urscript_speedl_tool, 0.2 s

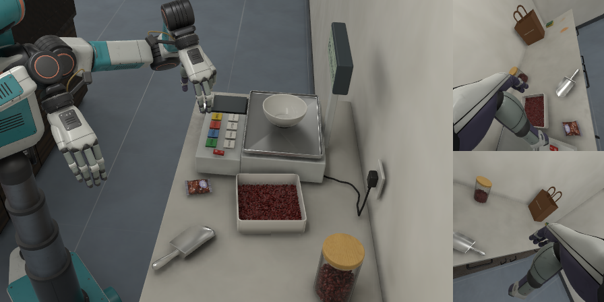R -294 700 783, 0 100 0, 63 0 -78, 93, tips 15 -10 122, 21 103 119, 4 105 123, -13 105 119, -28 101 98. L -75 713 1067, 0 100 5, -52 -4 85, 93, tips 15 10 122, 23 -103 119, 6 -105 123, -9 -31 78, -19 -32 71. Camera 1089, 1 64 77, 100 -1 0

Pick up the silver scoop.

speedl(in_tool([0.000, 0.000, 0.000, 0.00, 0.00, 0.00]), a=5) # right
rq_move(0) # right
set_thumb([0.000, 0.000, 0.000]) # right
set_index([0.000, 0.000, 0.000]) # right
set_middle([0.000, 0.000, 0.000]) # right
set_ring([0.000, 0.000, 0.000]) # right
set_little([0.000, 0.000, 0.000]) # right
speedl(in_tool([0.017, -0.039, 0.091, -0.15, -0.14, 0.59]), a=5) # left
rq_move(0) # left
set_thumb([0.000, 0.000, 0.000]) # left
set_index([0.000, 0.000, 0.000]) # left
set_middle([0.000, 0.000, 0.000]) # left
set_ring([0.000, 0.000, 0.000]) # left
set_little([0.000, 0.000, 0.000]) # left
